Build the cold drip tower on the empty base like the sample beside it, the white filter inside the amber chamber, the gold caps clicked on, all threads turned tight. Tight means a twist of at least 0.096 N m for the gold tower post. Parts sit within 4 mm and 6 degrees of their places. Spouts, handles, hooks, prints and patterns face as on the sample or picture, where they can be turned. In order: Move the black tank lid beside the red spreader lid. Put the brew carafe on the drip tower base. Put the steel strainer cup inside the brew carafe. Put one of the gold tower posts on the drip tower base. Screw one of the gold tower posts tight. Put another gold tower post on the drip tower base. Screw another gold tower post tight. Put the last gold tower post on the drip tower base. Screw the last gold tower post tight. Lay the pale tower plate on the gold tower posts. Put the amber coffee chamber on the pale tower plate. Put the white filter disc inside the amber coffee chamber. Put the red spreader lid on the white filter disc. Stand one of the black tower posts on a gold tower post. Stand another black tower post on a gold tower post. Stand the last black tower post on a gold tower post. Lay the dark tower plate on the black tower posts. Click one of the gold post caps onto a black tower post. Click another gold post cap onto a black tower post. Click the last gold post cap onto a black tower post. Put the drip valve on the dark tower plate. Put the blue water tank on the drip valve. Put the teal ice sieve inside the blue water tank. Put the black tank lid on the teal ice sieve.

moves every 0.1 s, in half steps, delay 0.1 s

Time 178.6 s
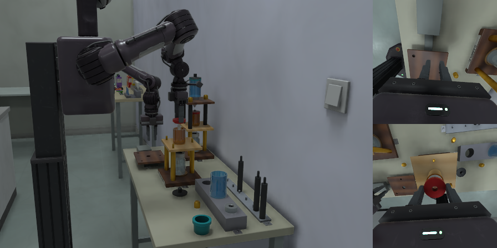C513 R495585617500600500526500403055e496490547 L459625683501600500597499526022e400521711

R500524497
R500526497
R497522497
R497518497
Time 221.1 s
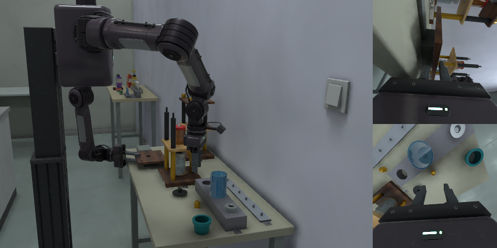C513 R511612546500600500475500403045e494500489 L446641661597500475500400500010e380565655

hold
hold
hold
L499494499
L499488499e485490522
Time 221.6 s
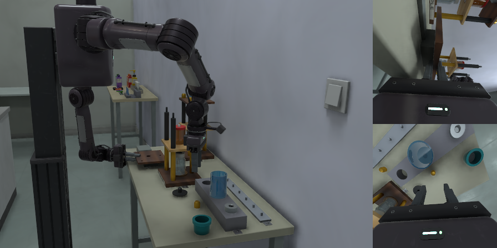C513 R511612546500600500475500403045e494500489 L446641661597500475500400500010e380565655

L499476501e471478542
L499460501e466464562
L500438500e460442586
L499420499e459424599
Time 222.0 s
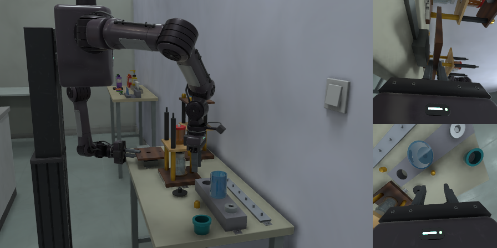C513 R511612546500600500475500403045e494500489 L447631661597501475501400500010e372556669

L498402496e470412601
L503386494
L507380493
R499500499 L508378491
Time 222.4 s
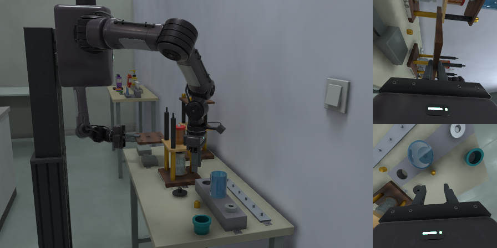C513 R511612547500600499475500403045e494500489 L447607661597501475501400500010e368536690

L511378491
L514378491
L521382487
L531388479
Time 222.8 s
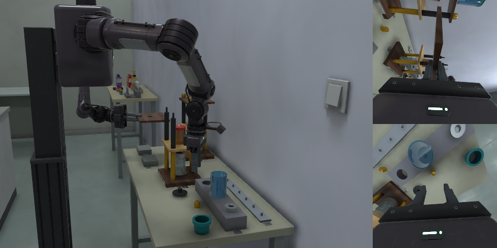C513 R511612547500600499475500403045e494500489 L450585659597501475501400500010e373515703

L543400469
L556412459
L564430442
L567448426
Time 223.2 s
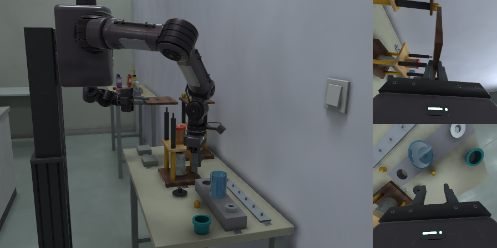C513 R511613547500600499475500403045e494500489 L463566650597501475501400500010e379505708

L564462415
L560474408
L554486402
L550498401
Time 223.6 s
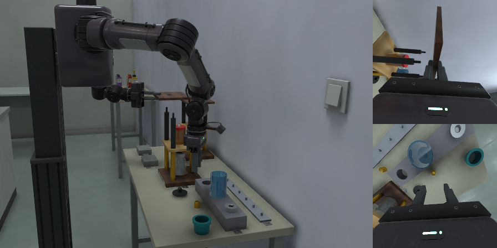C513 R511612547500600499475500403045e494500489 L478560628597500475500400500010e375521702

L542514413
L534524430
L521528454
L511528471
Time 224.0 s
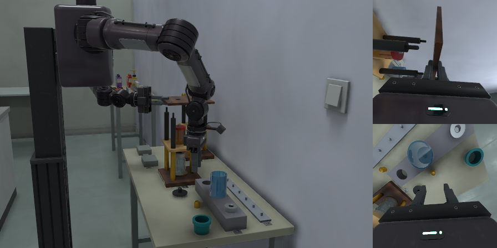C513 R511613546500600500475500403045e494500489 L484564616597500475500400500010e374540690

L502522486
L498512496
hold
hold
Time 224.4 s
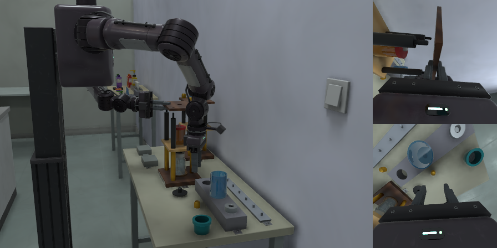C513 R511613546500600500475500403045e494500489 L485568614597500475500400500010e374543688

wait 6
L497502500
L497504500
L497510500e510502501
L497516500e508504500
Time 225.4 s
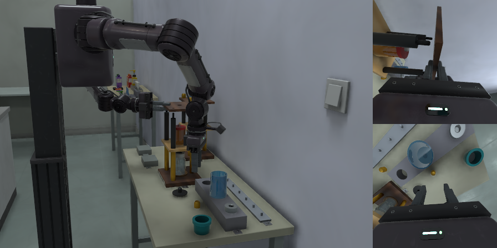C513 R511612546500600500475500403045e494500489 L485569614597500475500400500010e375543688

L499520501
L497522500500502497500
L497522500
L497518500
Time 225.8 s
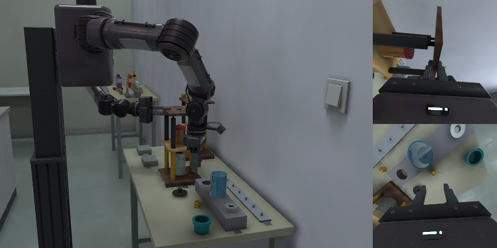C513 R511613546500600500475500403045e494500489 L485574614596499474499400500010e376544687

L499510499
L499506499
hold
hold
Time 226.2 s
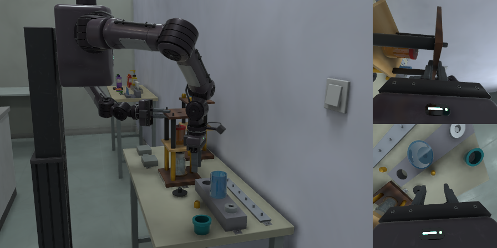C513 R511612546500600500475500403045e494500489 L485576614597499474499400500010e376545686

L497500500500500500515
hold
hold
hold
hold
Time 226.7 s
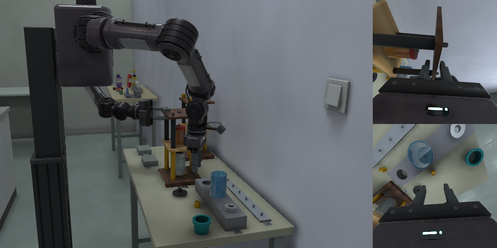C513 R511613546500600500475500403045e494500489 L485576614597500474500400500025e376545686

hold
R499504501501498499500 L492498503
R499516501500494494500 L479498508
R500534503498488490500 L464500518500498506520
R502554507497482486500 L446504534503494514500
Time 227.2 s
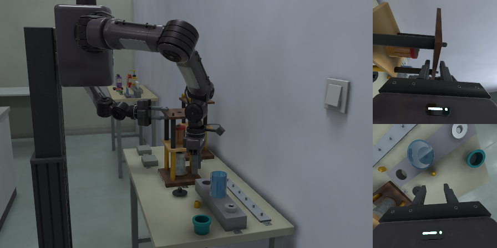C513 R512618547505600499481500402045e495502490 L479576617597503475503400499025e374542688

R503570506497478483500e503548517 L436508555506490525500
R503576506499476480500 L433510577508488538500
R503570503500480483500 L439518591508484546500
R501554501500484486500e492542506 L452528597508482552500
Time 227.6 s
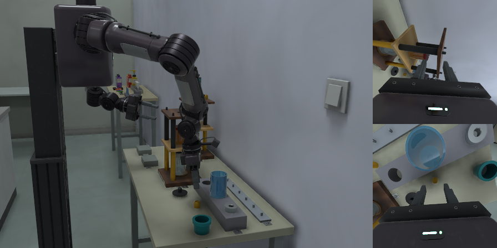C513 R512633548517599499496500400045e495512494 L467579632594529484528404495045e372522700

R501536499500490492500e489534497 L470542601507480556500
R500520497501496496500e493520499 L483554599506480558500
R500508500 L495558589504482554500
L505556573501484545500
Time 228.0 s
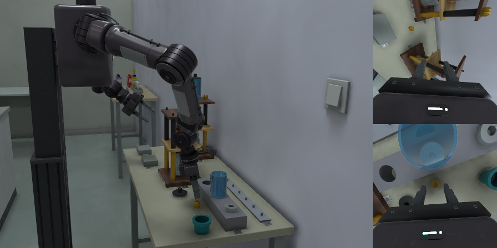C513 R513638548521598500500500400045e494516494 L463592655573568498568427499045e383499709

L507552562500486541500
L507550554500486538500
L510550551500486538500
L511550546498488537500
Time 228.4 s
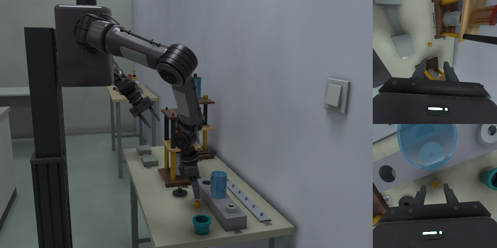C513 R513638548521598500500500400045e494516494 L466602666554584504584446507045e385497710

L511550546497488538500
L513556548494486541500e514618483
L514560549493486543500e540624475
L517558546493488543500e561616470
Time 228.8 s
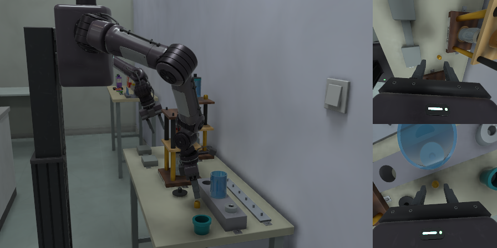C513 R513638548521598500500500400045e493516494 L470614677527596505595473518045e388519706

L515558545491488541500
L511548538492490534500
L505532524495494523500
L500516514499498513500
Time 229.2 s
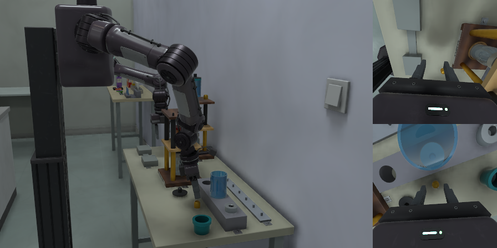C513 R513638548521598500500500400045e493516494 L474624686502600500597498526045e402534700

hold
hold
hold
hold
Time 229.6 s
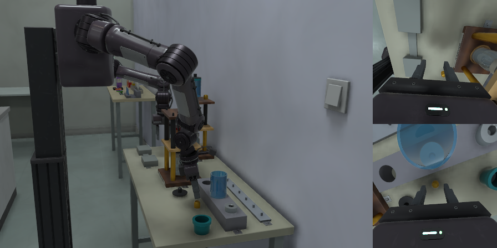C513 R513638548521598500500500400045e493516493 L473625686500600500597500526045e403535700

R500508500
R500516500
R499526499
R497532497
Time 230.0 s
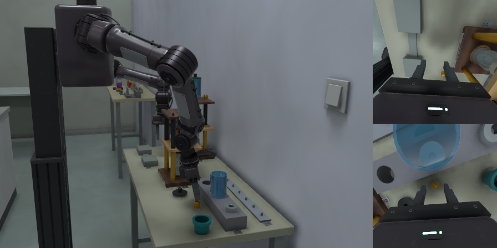C513 R513643548521598500500500400045e494518495 L474625687500600500597500526045e403535700

R499534499
R499530499500500500466
R499520499
R497510497
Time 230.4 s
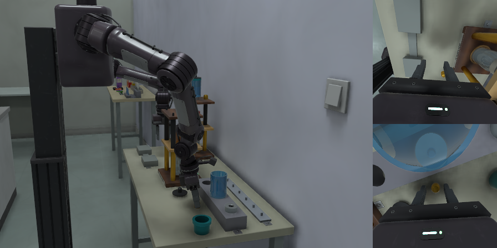C513 R513648548521598500500500400045e493522498 L474625687500600500597500526045e403535700

hold
R499500499
hold
hold
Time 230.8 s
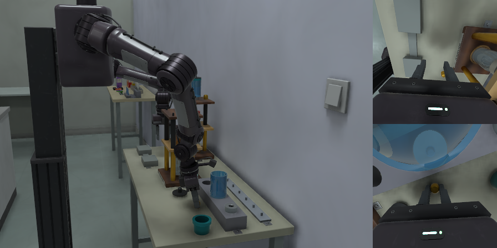C513 R513649548521598500500500400022e493523498 L473625687500600500597500526045e403535700

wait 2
R499494499
R499488499
R500476500
R497462503
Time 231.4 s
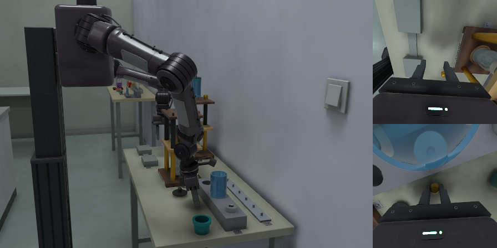C513 R513647548521598500500500400022e493521497 L474625687500600500597500526045e403535700

R493440507
R490420513e505460486
R485406522e507456487
R480396530e508456494
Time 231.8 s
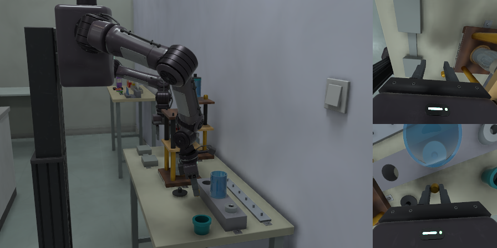C513 R511633551521598501500501400022e494513492 L474625687500600500597500526045e403535700

R476392540
R473394546
R470398552
R466400556
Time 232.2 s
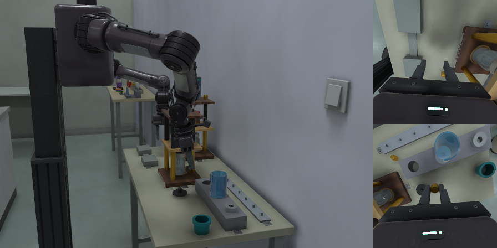C513 R506609560521598501500501400022e497505495 L473625687500600500597500526045e403535700

R465400560e531450563
R463404562e533416584
R462406566e524390597
R462408566e507382597
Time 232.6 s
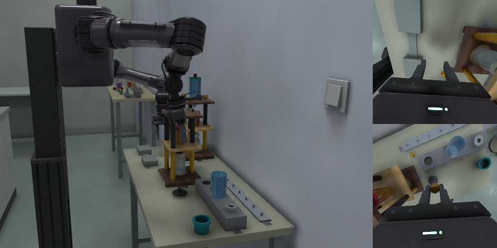C513 R498585576521598501500501400022e503488511 L474625687500600500597500526045e403535700

R464412567e490388592
R466420570e480402585
R471440569e477428577
R479462560e482462563
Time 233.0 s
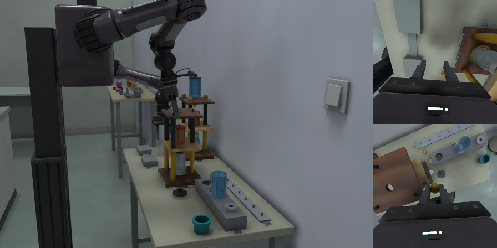C513 R492569589521598500500500400022e499466530 L473625687500600500597500526045e403535700

R486484547
R494500533
R498506517
R499506504
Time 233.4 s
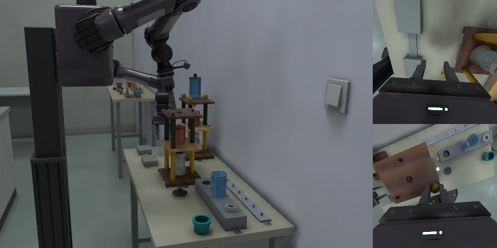C513 R489567599521598500500500400022e498465538 L474625687500600500597500526045e403535700

hold
R497500497
hold
hold
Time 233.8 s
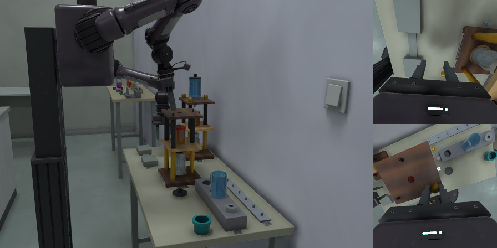C513 R489568599521598500500500400022e498466538 L473625687500600500597500526045e403535700

R499502499
R497504497
R498510496
R498514496
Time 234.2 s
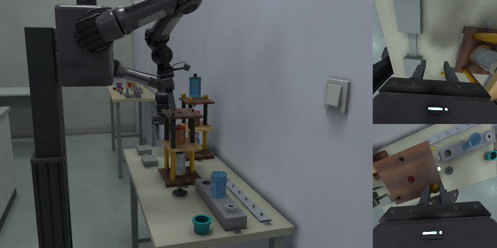C513 R489569599521598500500500400022e498467539 L473625687500600500597500526045e403535700

R497518497
R497520497
R498520496
R500518497
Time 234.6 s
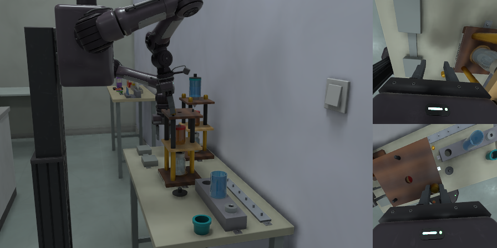C513 R489573599521598500500500400022e499469540 L473625687500600500597500526045e403535700

R497518497
R497524497
R498526496
R498526496
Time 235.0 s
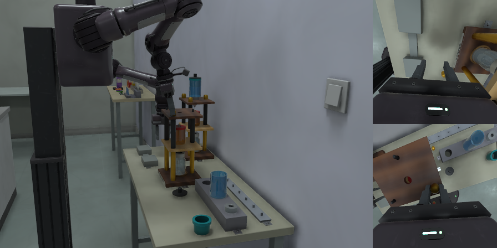C513 R489573600522598500500500400022e499470541 L473625687500600500597500526045e404535700

hold
R498526496
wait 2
R498512496
R498502496500500503511
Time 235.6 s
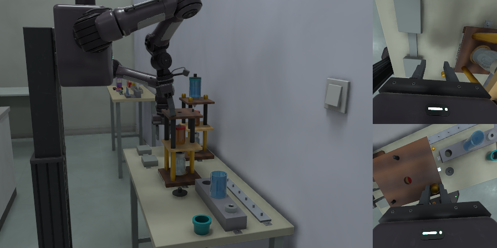C513 R489574600522598500500500400022e499470541 L473625687500600500597500526045e404536700

R497500497
hold
hold
hold
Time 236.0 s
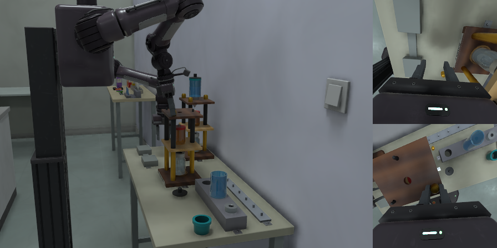C513 R489574600521598500500500400033e499470540 L474625687500600500597500526045e403535700

R497498497
hold
R500494497
R500486497
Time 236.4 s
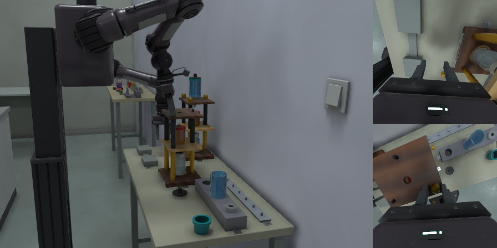C513 R489573600521598500500500400033e499469540 L473625687500600500597500526045e403535700

R500470494500496500500
R503456489500494497512e490468482
R512444473501488496500
R520440456500482494500
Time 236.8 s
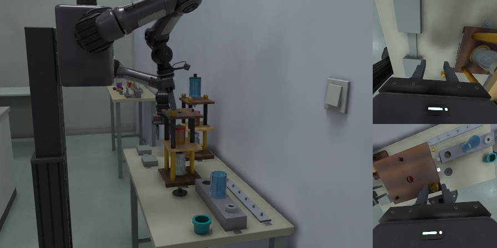C513 R491563596523597502507501400040e497463534 L473625687500600500597500526045e403535700

R534448433500474492500
R546464417501468490500
R554492411504466490500
R557516416504466490500e478526377
